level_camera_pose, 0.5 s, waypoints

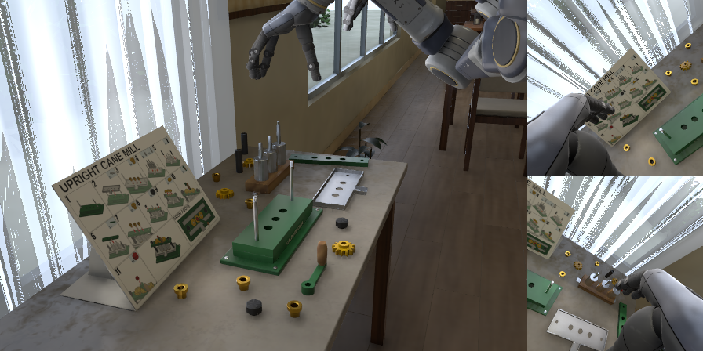R 257 118 1250, 0 100 0, -87 0 49, 96, tips 15 -12 123, 21 106 124, 4 106 125, -13 107 122, -28 104 102. L 40 169 935, 0 100 0, 87 0 -49, 96, tips 15 12 123, 21 -106 124, 4 -106 125, -13 -107 122, -28 -104 102. Base. Camera 622, -1 37 93, 100 3 0
R564529562500600500413500549096t500500500i500500500m500500500r500500500l500500500 L510542484500600500587500451096t500500500i500500500m500500500r500500500l500500500 B500500500

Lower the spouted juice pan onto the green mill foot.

R565530564500600499413500549096 L510542486500600500587500451096 B540406538
